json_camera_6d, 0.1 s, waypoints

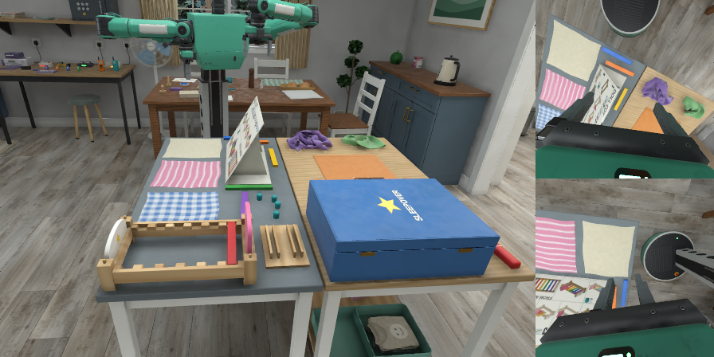R -392 -500 1657, -5 88 46, -37 -45 81, 37. L -50 -594 1621, -4 88 47, 93 -14 35, 110. Base. Camera 688, 4 -88 -47
{"right": {"position": [-0.392, -0.500, 1.657], "rotation": [-0.926, 0.132, -0.353, -0.373, -0.448, 0.812], "gripper": 0.037}, "left": {"position": [-0.050, -0.594, 1.621], "rotation": [-0.377, -0.448, 0.810, 0.925, -0.145, 0.351], "gripper": 0.110}, "base": [0.000, 0.000, 0.000]}

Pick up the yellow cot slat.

{"right": {"position": [-0.393, -0.500, 1.657], "rotation": [-0.929, 0.130, -0.347, -0.368, -0.442, 0.818], "gripper": 0.037}, "left": {"position": [-0.051, -0.594, 1.621], "rotation": [-0.378, -0.447, 0.811, 0.925, -0.145, 0.351], "gripper": 0.110}, "base": [0.064, 0.093, -0.152]}
